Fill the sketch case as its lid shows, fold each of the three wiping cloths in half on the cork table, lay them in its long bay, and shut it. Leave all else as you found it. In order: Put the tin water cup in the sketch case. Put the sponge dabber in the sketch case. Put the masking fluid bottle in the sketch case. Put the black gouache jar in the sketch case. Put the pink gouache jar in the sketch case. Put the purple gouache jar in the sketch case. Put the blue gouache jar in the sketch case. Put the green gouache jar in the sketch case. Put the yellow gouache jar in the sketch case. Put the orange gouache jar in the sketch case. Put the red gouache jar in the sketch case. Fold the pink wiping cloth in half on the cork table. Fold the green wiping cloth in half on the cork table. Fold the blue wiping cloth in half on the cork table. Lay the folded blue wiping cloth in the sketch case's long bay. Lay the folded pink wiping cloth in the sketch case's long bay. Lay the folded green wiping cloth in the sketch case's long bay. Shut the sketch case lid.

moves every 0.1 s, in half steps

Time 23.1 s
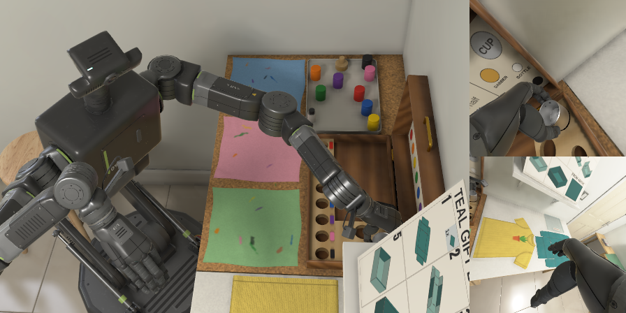C550 R427769406500600500577500436096t515488623i521606624m504606625r487607622l472604602e342760402 L562843457506600499401506515049t516489625i524425626m506426625r490457556l478458551e499799533

Lt501484498
hold
hold
L501498503
hold
L501500503t499484498i499509498
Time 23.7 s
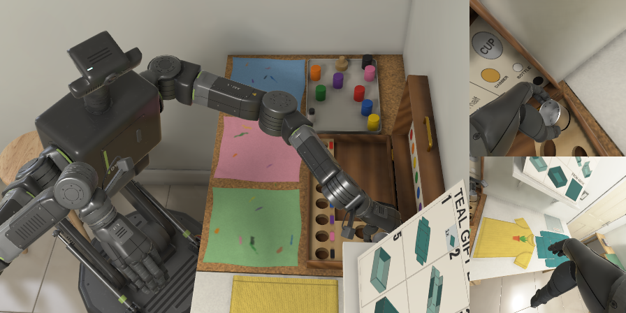C550 R427769406500600500577500436096t515488623i521606624m504606625r487607622l472604602e342760402 L562843457507600499401507515049t516489625i524425626m506426625r490457556l478458551e499799533

L499502502
L499504502
L499504502
L501504503
L501504503
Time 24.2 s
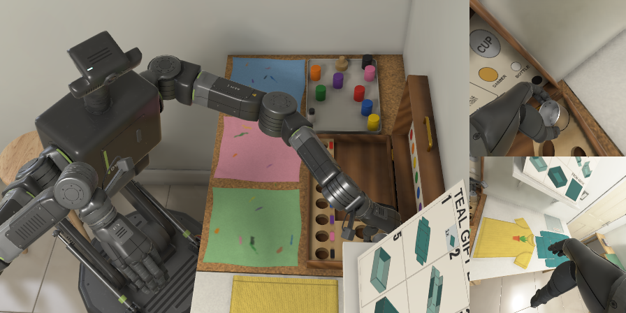C550 R427769406500600500577500436096t515488623i521606624m504606625r487607622l472604602e342760402 L562845457507600499401507515049t515489624i524425625m506426625r490457556l478458551e499800533

L499504502
L498506503
L498506503
L498506503
L499504502
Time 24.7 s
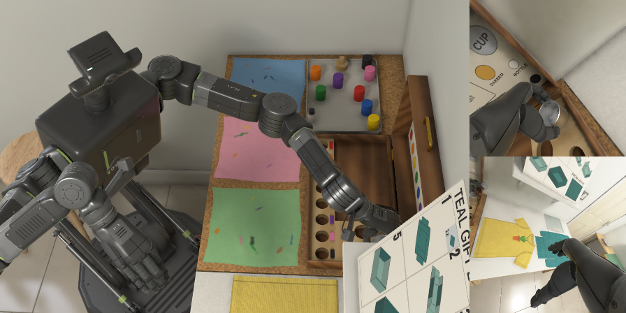C550 R427769406500600500577500436096t515488623i521606624m504606625r487607622l472604602e342760402 L562847457507600499401507515049t515489624i524425625m506426625r490457556l478458551e499800533

L499504502
L501504503
L499504502
L499504502
L499504502
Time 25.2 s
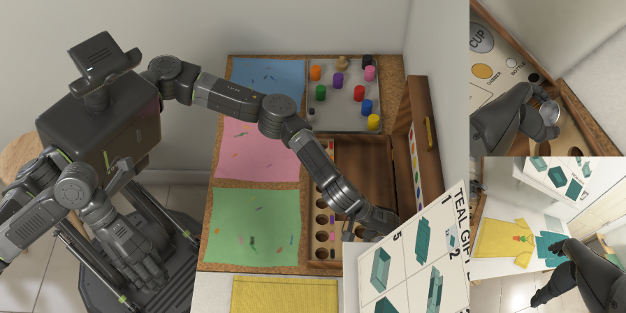C550 R427769406500600500577500436096t515488623i521606624m504606625r487607622l472604602e342760402 L562848457507600499401507515049t515489624i524425625m506426625r490457556l478458551e498801533

L498504503
L499506502
L501498503
hold
hold
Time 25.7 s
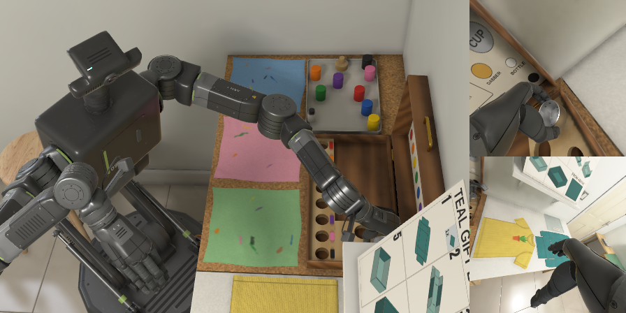C550 R427769406500600500577500436096t515488623i521606624m504606625r487607622l472604602e343760402 L562848457507600499401507515049t515490624i524426625m506427625r490457556l478458551e498801533

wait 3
Lt501488499i499506499m500504499
Lt500496500i500502500m500501500
Lt500501500i500499500m500499500
L498498503t500501500i500499500m500499500
Lt500502500i500498500m500498500
Lt500502500i500498500m500497500
L499498502t500504500i500494500m500493500r500501501l500501501
Lt500501500i500494500m500489500r500500503
